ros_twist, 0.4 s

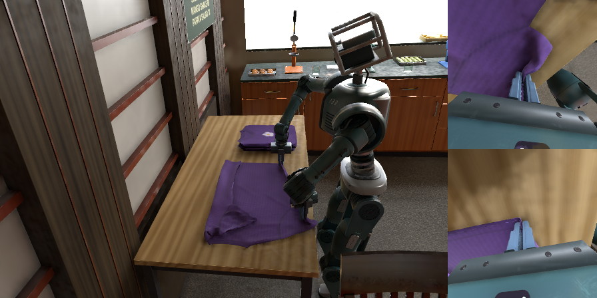R 332 -303 814, 0 0 -100, -100 -1 0, 4. L 226 160 814, 0 1 -100, -88 -48 -1, 7. Base. Camera 296 1410 1811, 18 -87 -46, -98 -16 -7

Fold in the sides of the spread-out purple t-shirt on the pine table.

right_twist: {linear: {x: 0.000, y: 0.000, z: 0.000}, angular: {x: 0.00, y: 0.00, z: 0.00}}
right_gripper: {position: 0.005}
left_twist: {linear: {x: 0.002, y: 0.001, z: 0.000}, angular: {x: 0.00, y: 0.00, z: 0.00}}
left_gripper: {position: 0.004}
cmd_vel: {linear: {x: 0.000, y: 0.000}, angular: {z: 0.000}}
